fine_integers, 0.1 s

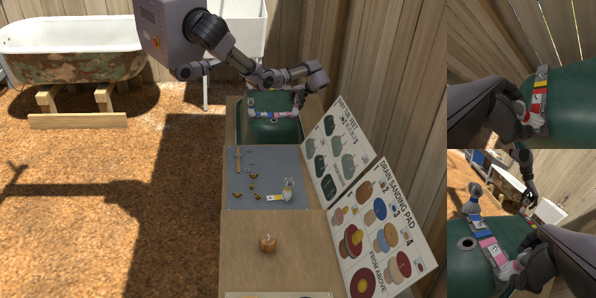R 576 -130 85, -4 10 -99, 14 99 9, 44, tips 15 17 124, 23 76 126, 5 76 125, -11 40 63, -27 38 57. L 562 239 76, 10 -4 -99, -99 -1 -10, 44, tips 15 -17 124, 23 -76 125, 5 -76 125, -12 -41 62, -27 -38 57. Base. Camera -648 -1369 1111, 43 67 -60, 83 -55 -3
57556,-13010,8475,-2090,-30821,-1484,4417,1478,1678,12422,2310,7594,12551,500,7596,12514,-1131,3953,6330,-2711,3771,5703,56159,23949,7643,-21970,21784,-1624,4429,1487,-1671,12433,2310,-7587,12514,500,-7612,12506,-1151,-4147,6241,-2710,-3764,5702,0,0,0

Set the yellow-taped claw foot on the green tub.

57550,-13001,8490,-2088,-30819,-1486,5215,1480,1268,12393,2346,8010,12519,500,7995,12483,-1152,3993,6543,-2742,3788,5879,56159,23948,7661,-21970,21783,-1626,5164,1503,-1345,12432,2345,-7990,12486,500,-7943,12479,-1154,-4048,6583,-2741,-3781,5878,0,1,0
